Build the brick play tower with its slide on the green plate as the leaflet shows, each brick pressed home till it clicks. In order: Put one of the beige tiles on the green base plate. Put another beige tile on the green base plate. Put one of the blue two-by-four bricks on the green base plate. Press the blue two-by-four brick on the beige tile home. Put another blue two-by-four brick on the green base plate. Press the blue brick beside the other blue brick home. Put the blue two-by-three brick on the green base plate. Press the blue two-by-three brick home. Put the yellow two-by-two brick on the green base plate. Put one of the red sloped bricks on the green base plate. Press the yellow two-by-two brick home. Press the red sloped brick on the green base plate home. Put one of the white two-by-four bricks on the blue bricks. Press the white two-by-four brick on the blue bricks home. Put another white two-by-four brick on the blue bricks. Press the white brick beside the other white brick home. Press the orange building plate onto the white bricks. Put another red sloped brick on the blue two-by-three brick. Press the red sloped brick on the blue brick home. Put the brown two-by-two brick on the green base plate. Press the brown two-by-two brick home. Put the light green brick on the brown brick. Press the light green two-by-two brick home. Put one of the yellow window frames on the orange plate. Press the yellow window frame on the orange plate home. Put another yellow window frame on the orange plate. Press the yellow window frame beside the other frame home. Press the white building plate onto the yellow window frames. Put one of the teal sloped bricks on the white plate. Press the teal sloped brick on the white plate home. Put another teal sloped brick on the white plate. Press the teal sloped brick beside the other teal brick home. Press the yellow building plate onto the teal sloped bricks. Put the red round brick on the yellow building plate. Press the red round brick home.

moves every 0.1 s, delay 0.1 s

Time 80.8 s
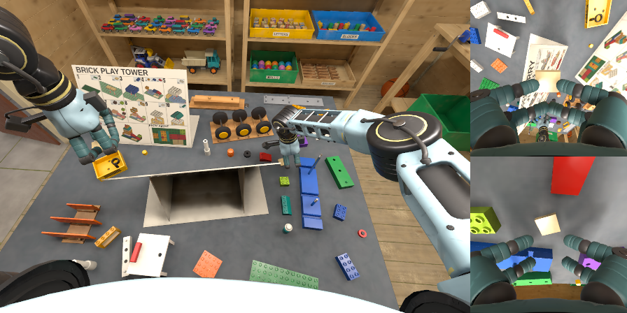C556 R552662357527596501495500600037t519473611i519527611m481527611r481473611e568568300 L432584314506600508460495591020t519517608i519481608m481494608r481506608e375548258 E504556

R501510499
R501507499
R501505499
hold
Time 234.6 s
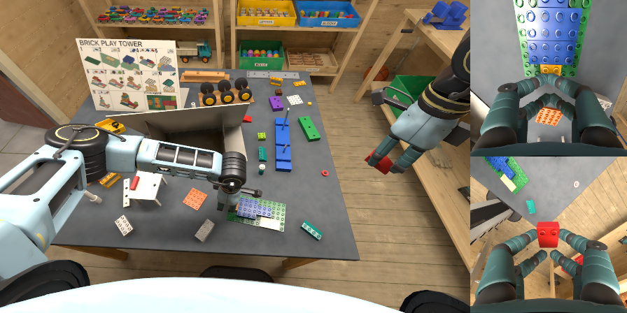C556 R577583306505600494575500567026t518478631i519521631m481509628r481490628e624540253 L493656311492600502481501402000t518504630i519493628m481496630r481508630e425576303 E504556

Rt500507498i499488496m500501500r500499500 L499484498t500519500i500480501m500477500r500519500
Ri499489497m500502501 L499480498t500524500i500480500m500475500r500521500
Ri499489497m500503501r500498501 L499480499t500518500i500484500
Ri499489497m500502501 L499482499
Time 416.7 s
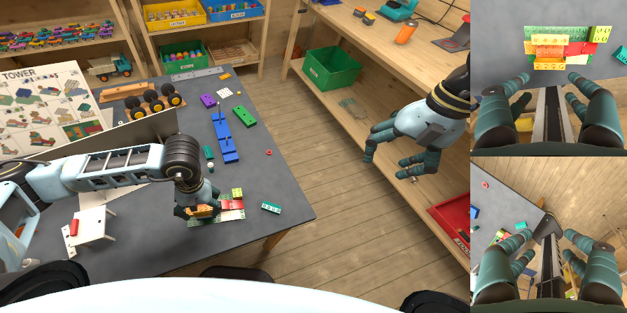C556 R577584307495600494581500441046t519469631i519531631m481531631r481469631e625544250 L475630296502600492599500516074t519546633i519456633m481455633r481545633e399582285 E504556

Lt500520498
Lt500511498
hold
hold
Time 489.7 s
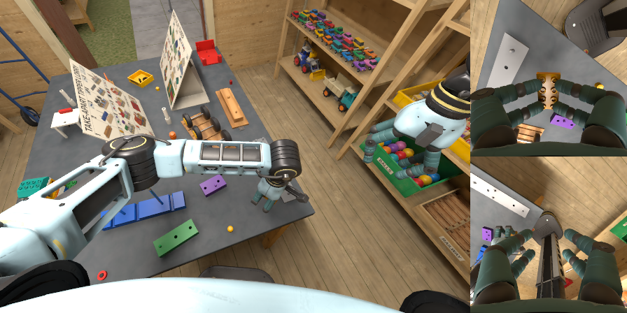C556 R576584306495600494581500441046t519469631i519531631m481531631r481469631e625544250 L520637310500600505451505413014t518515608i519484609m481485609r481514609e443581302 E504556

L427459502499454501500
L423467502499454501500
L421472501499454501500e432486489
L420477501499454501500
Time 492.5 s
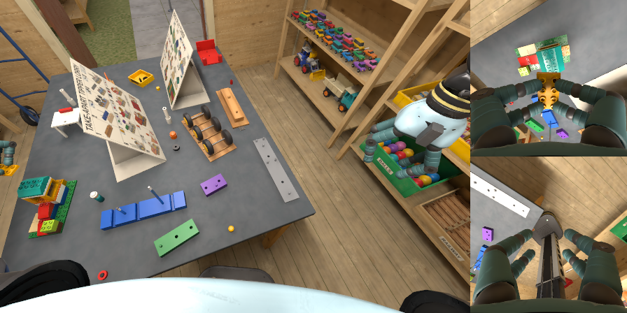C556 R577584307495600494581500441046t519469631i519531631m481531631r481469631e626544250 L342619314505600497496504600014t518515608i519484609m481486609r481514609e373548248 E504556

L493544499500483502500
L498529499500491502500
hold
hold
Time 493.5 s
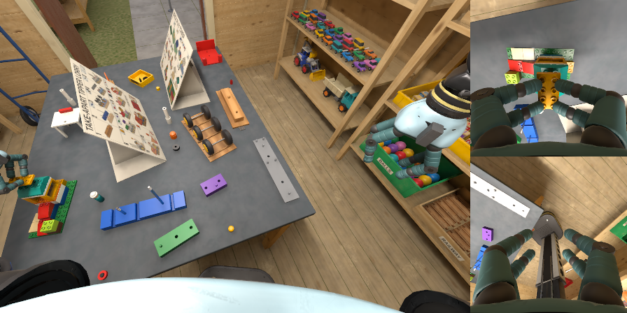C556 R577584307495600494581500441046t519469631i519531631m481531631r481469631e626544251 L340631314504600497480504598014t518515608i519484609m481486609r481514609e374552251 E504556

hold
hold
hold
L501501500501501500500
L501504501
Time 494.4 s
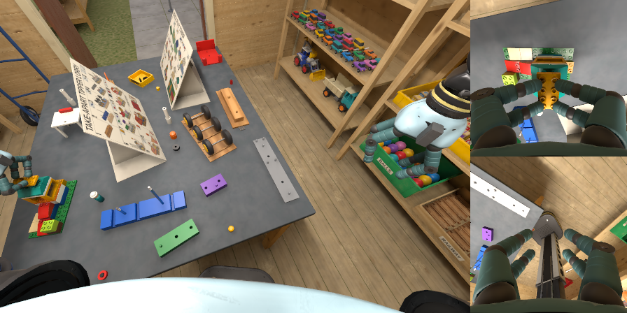C556 R577584307495600494581500441046t519469631i519531631m481531631r481469631e626544251 L341634314503600498481502598014t518515608i519484609m481486609r481514609e374553252 E504556

hold
hold
L500500499
hold
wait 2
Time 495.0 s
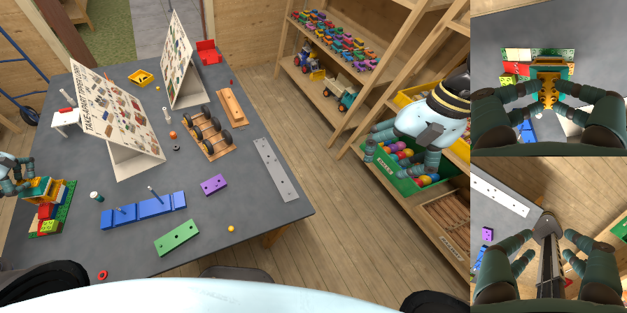C556 R577584307495600494581500441046t519469631i519531631m481531631r481469631e626544251 L341635315503600498481502598014t518515608i519484609m481486609r481514609e374554252 E504556

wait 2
L501500499
L501501499
L501502499
L501502499
hold
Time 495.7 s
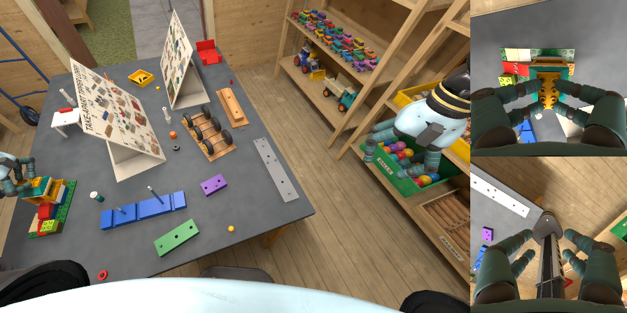C556 R577584307495600494581500441046t519469631i519531631m481531631r481469631e626544251 L341636315503600499481502598014t518515608i519484609m481486609r481514609e374554253 E504556

hold
L500504499
L500507499
L499509499
L499512500
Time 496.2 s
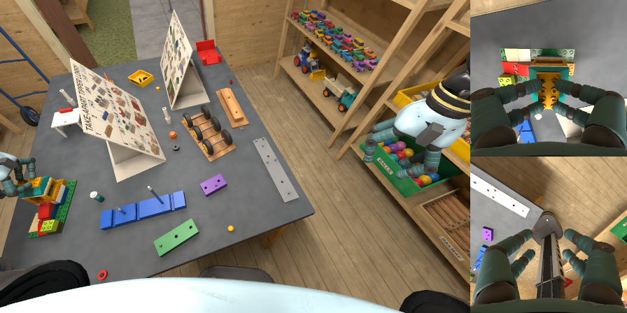C556 R577584307495600494581500441046t519469631i519531631m481531631r481469631e625544251 L340636315503600499481502598014t518515608i519485608m481486609r481514609e373554253 E504556

L498514500
L498516500
L498515500
L498516500
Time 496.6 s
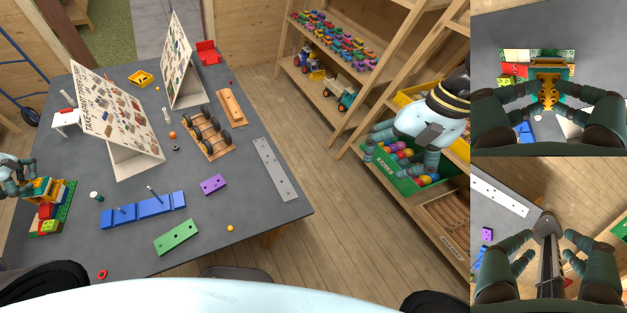C556 R577584307495600494581501441046t519469631i519531631m481531631r481469631e624544252 L339637316502600499481501598014t518515607i519484607m481485608r481514608e372556255 E504556

L498516500
L498515500i500507498r500493496
L499510499
L499505499
L500501499
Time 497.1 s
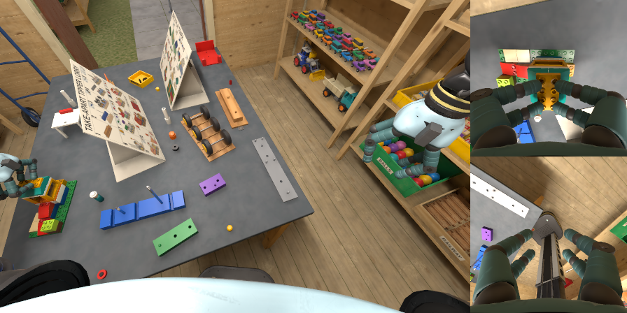C556 R576584307495600494581500441046t519469631i519531631m481531631r481469631e624544252 L339638316502600499481501598015t518515607i519484607m481485608r481513608e372555255 E504556

L501497499t500497499i500506498m500506497r500495497
Lt500499500i500502499m500502499r500498499
L501497499t500501499i500499499m500499499r500501499
Lt500503499i500498499m500497499r500503499
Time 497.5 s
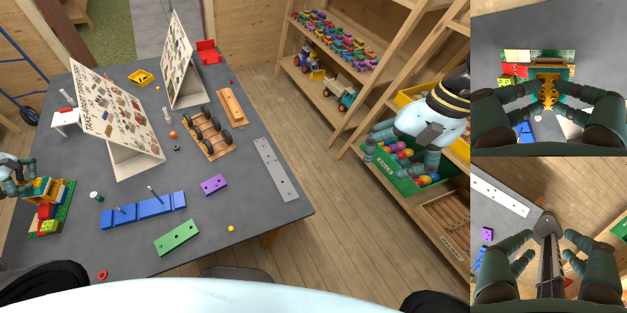C556 R577584307495600493581500441046t519469631i519531631m481531631r481469631e626544251 L341637315503600498481502598015t518515607i519484608m481485609r481514609e374554253 E504556

L501498498
Lt500502501i500499500m500497500r500504500
L501499499t500501501i500499501
L500495499t500501502i500499502r500503501
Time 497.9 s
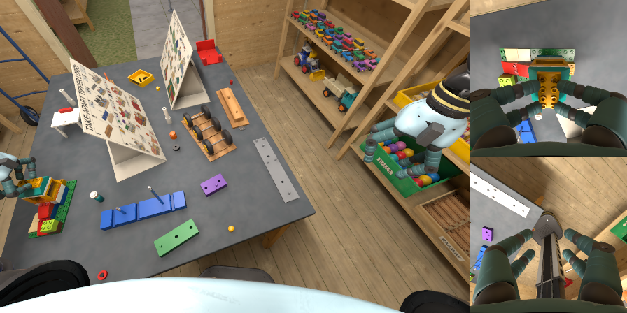C556 R577584307495600494581500441046t519469631i519531631m481531631r481469631e626544251 L341637315503600498481502598019t518518607i519482607m481482608r481517608e374554253 E504556

L500490499
L501483499
L501479499
L501479499
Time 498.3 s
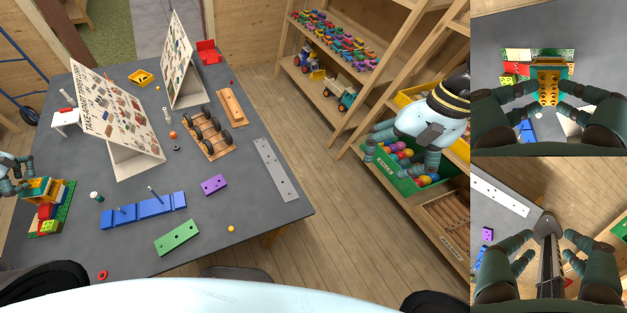C556 R577584307495600494581500441046t519469631i519531631m481531631r481469631e626544251 L341633314503600498481502598021t518519609i519481609m481482609r481519609e374552251 E504556

L501483499
L500489499
L501494499
hold
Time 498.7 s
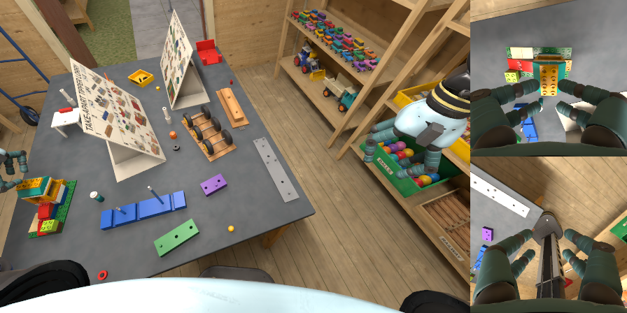C556 R577584307495600494581500441046t519469631i519531631m481531631r481469631e626544251 L341628315503600499481502598021t518519609i519481609m481482609r481519609e373551250 E504556

hold
hold
Lt500502503i500498503m500497503r500502503
Lt500512513i500488513m500488513r500511513
Lt500527521i500471522m500471522r500529522
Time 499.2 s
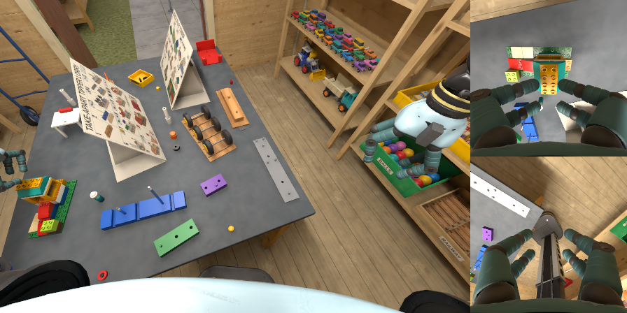C556 R577584307495600494581500441046t519469631i519531631m481531631r481469631e626544251 L341628315503600498481502598028t519522614i519478613m481479612r481522613e373551250 E504556

Lt500537518i500460519m500460519r500540519
Lt500535509i500465511m500465511r500535510
Lt500521502i500480503m500479503r500520503
Lt500510499i500489499m500489499r500511499
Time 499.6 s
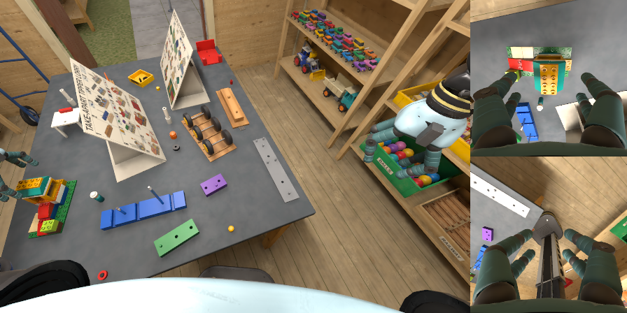C556 R577584307495600494581500441046t519469631i519531631m481531631r481469631e626544251 L341628315503600498481502598108t519563631i519439632m481439632r481561632e373551250 E504556

Li500495499m500495499
Lt500501500
L505494497500501500500t500488500i500512500m500512500r500488500
L514486493500502500500i500512500r500488500
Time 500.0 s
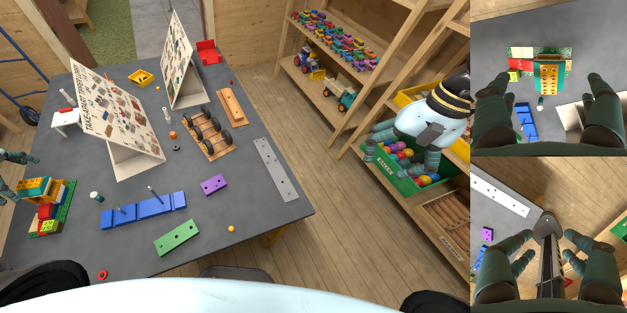C556 R577584307495600494581500441046t519469631i519531631m481531631r481469631e626544251 L341628314503600498481502598111t519564631i519436631m481437631r481563631e373550250 E504556

L525475488500507500500t500489500i500511500m500512500r500488500
L534466483500514500500t500489499i500510499m500511499r500490499e499475470
L542460480500521500500t500488500i500511500m500511500r500489500e501474466
L549456479500526499500t500488500i500511500m500512500r500489500
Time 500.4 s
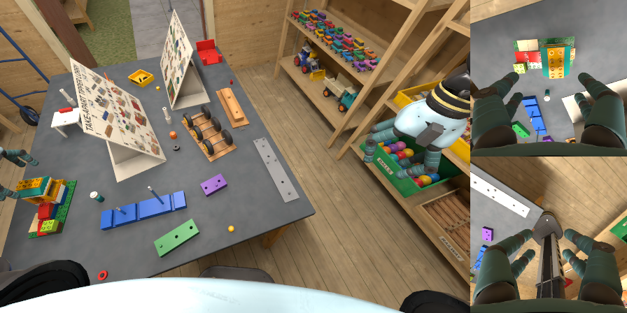C556 R577584307495600493581500441046t519469631i519531631m481531631r481469631e626544251 L351618310502600498495502600080t519547631i519451631m481452631r481549631e373543241 E504556

L553455480500528499500t500488500i500512500m500512500r500488500
L557455482499529499500t500488500i500511500m500512500r500488500
L560457485499530499500t500488500i500511500m500512500r500488500
L563459489499530499500t500488500i500512500m500512500r500488500
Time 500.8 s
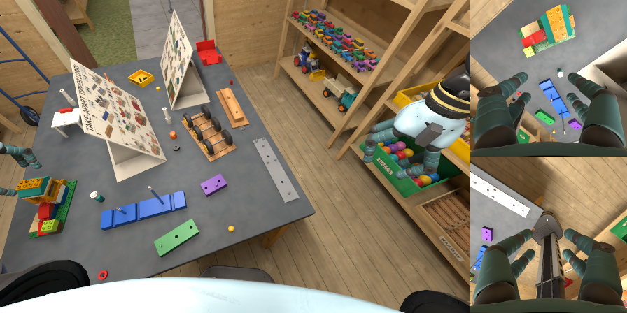C556 R577584307495600493581500441046t519469631i519531631m481531631r481469631e626544251 L369603305501600498527502596052t519533631i519464631m481466631r481535631e375535231 E504556

L565463493499530499500t500489500i500512500m500512500r500488500
L566466497500530499500t500495500i500511500m500505500r500495500e498507504
L568471501500530499500t500497500i500506500m500506500r500494500e495514516
L569474505500530499500t500498499i500503499m500503499r500497499
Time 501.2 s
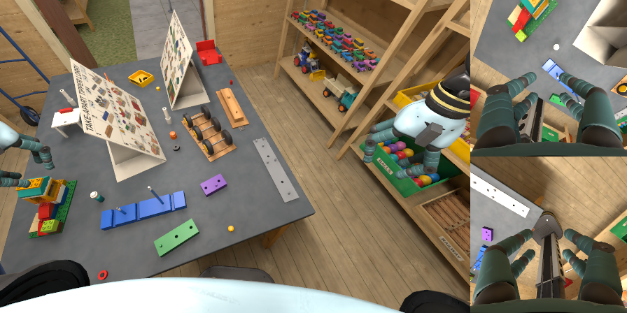C556 R577584307495600494581500441046t519469631i519531631m481531631r481469631e626544251 L391592304500600497558502581031t519523631i519476631m481475631r481526631e375536231 E504556

L570479509499530499500t500494499i500506498m500509498r500491498
L571483513499530499500t500498499i500504499m500503499r500497499
L568487516499529499500t500496499i500508498m500507498r500493498
L562490518500526499500t500503501i500498501m500497501r500502501
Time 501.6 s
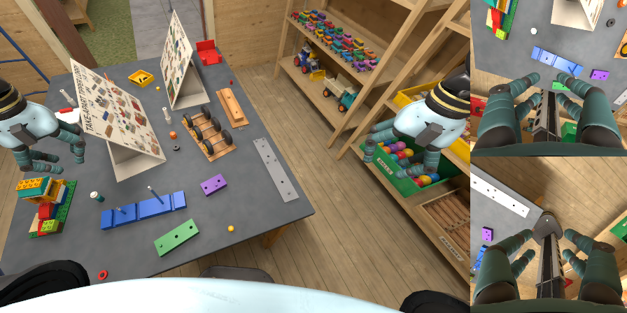C556 R577584307495600494581500441046t519469631i519531631m481531631r481469631e626544251 L414586308499600496582503556022t519519630i519481630m481481630r481520630e373546248 E504556

L553493517500521499500i500497501m500497501
L544496514500514499500t500503501
L531497509500508499500e515515536
L518499504
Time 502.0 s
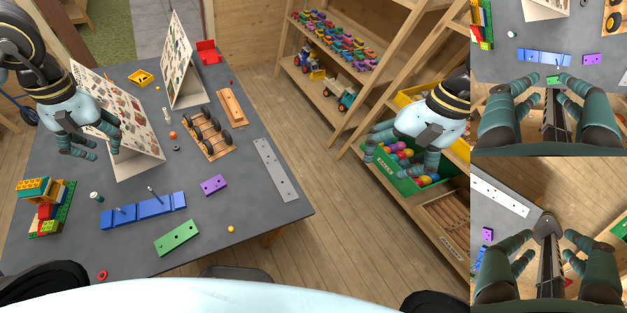C556 R577584306495600494581500441046t519469631i519531631m481531631r481469631e625544250 L430584314499600496592503539027t519522631i519478631m481479631r481522631e378556267 E504556

hold
hold
hold
hold
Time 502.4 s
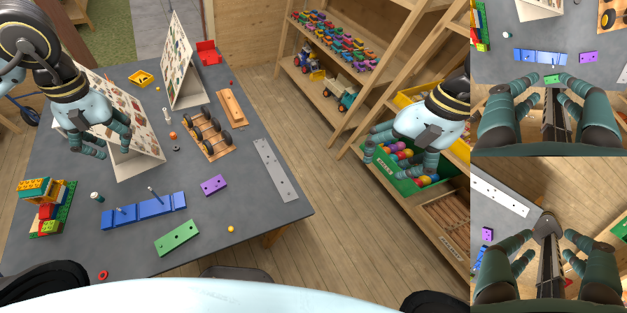C556 R577585307495600494581500441046t519469631i519531631m481531631r481469631e626544250 L432584314499600496592502538028t519522631i519478631m481478631r481522631e379557269 E504556

hold
hold
L499500499
L498500499
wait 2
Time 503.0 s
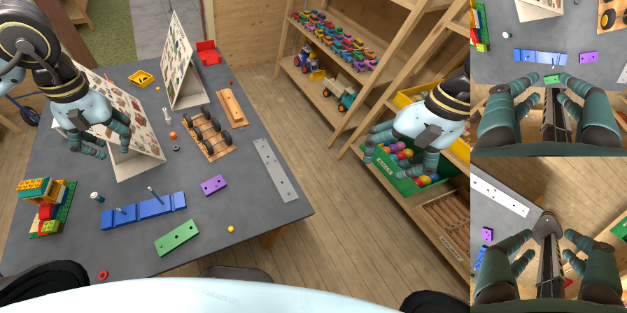C556 R577585307495600494581500441046t519469631i519531631m481531631r481469631e626544250 L432585314499600496592502538028t519522631i519478631m481478631r481522631e379557269 E504556

hold
hold
B500497502
B499492505
B499485510
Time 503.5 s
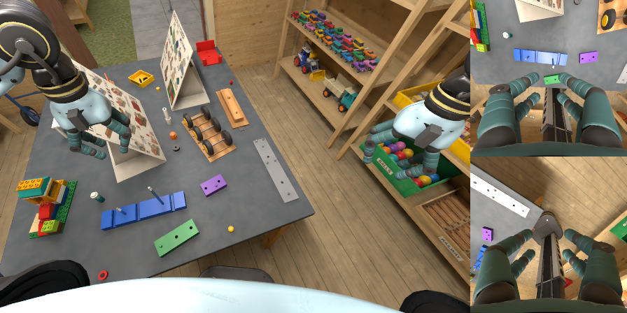C556 R577585306495600494581500441046t519469631i519531631m481531631r481469631e627544250 L432585314499600496592502538028t519522631i519478631m481478631r481522631e380557268 E504556

B499479514
B499473517
B498468521
B498463525
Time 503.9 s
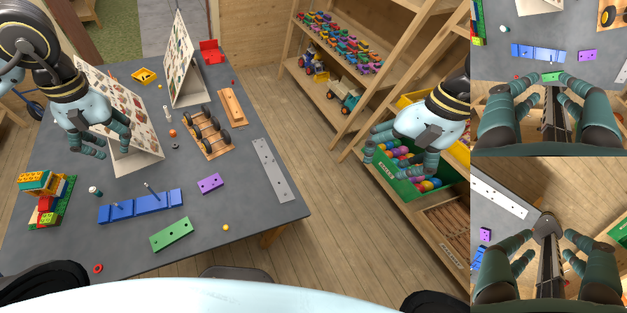C556 R577585307495600494581500441046t519469631i519531631m481531631r481469631e628544251 L432585314499600496592502538028t519522631i519478631m481478631r481522631e381557268 E504556

B498458528
B498453530
B498448533
B498444537
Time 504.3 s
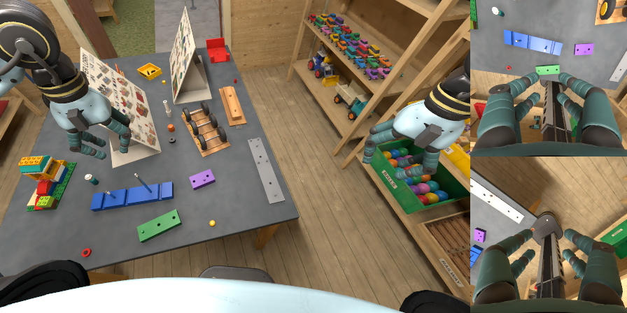C556 R577585307495600494581500441046t519469631i519531631m481531631r481469631e629544252 L432585315499600496592502538028t519522631i519478631m481478631r481522631e382557267 E504556

B498441539
B498438541
B498435542
B498433544
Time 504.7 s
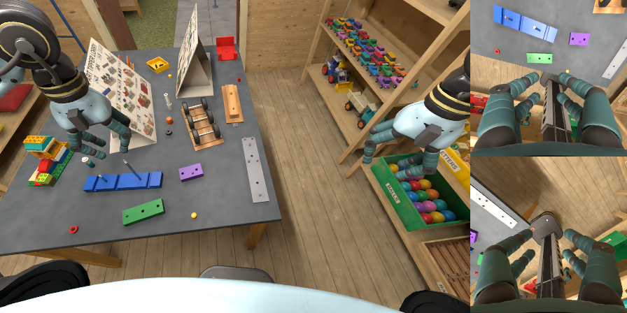C556 R577585307495600494581500441046t519469631i519531631m481531631r481469631e629544252 L432585315499600496592502538028t519522631i519478631m481478631r481522631e382557267 E504556

B498431545
B498430546
B498430546
B498430546
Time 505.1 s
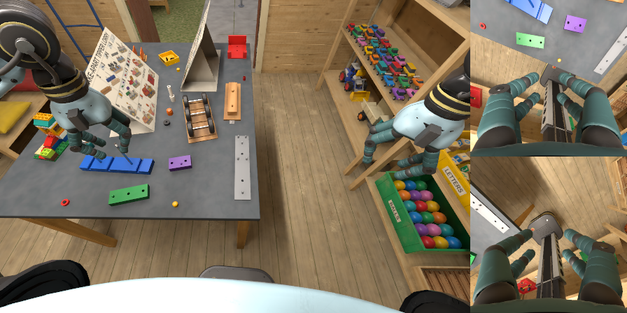C556 R577585307495600494581500441046t519469631i519531631m481531631r481469631e629544253 L432585315499600496592502538028t519522631i519478631m481478631r481522631e382557267 E504556

B498430545
B498431545
B498433544
B498435543
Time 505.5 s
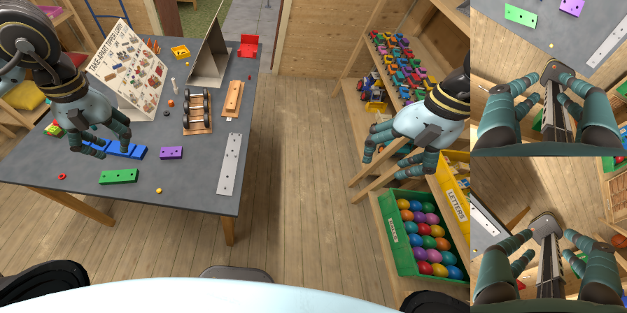C556 R577585307495600494581500441046t519469631i519531631m481531631r481469631e628544252 L431585315499600496592502538028t519522631i519478631m481478631r481522631e381557267 E504556

B498438541
B498441539
B498445536
B498448534
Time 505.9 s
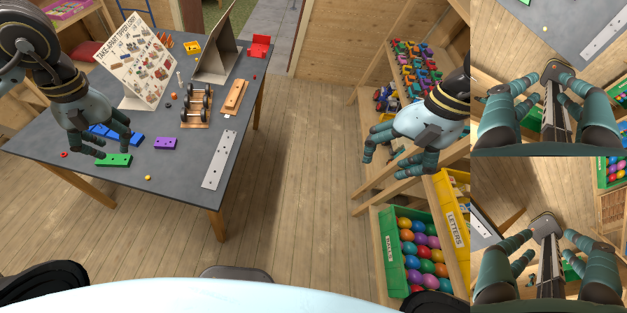C556 R577585307495600494581500441046t519469631i519531631m481531631r481469631e628544252 L431585315499600496592502538028t519522631i519478631m481478631r481522631e381557267 E504556

B498453531
B498457528
B498463524
B498468521
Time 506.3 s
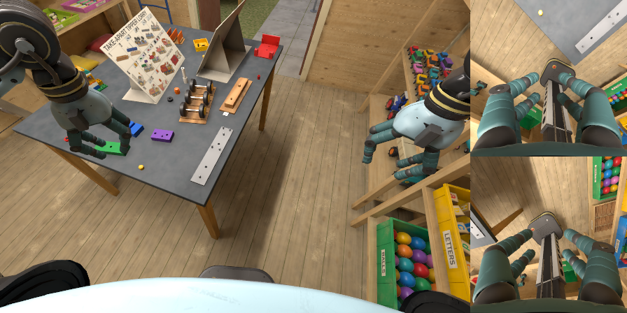C556 R577585307495600494581500441046t519469631i519531631m481531631r481469631e626544251 L431584315499600496592502538028t519522631i519478631m481478631r481522631e380557268 E504556

B499474517
B499479514
B499485510
B499491506
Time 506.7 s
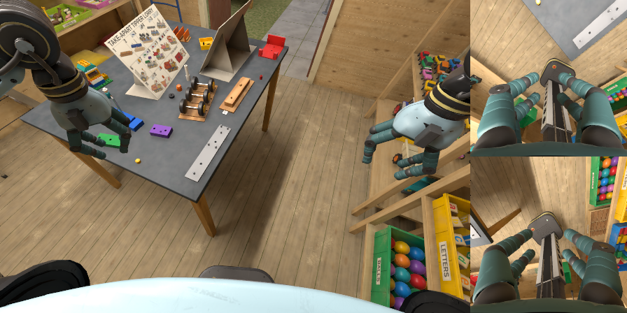C556 R577585307495600494581500441046t519469631i519531631m481531631r481469631e625544251 L431584315499600496592502538028t519522631i519478631m481478631r481522631e379557268 E504556

hold
hold
hold
hold
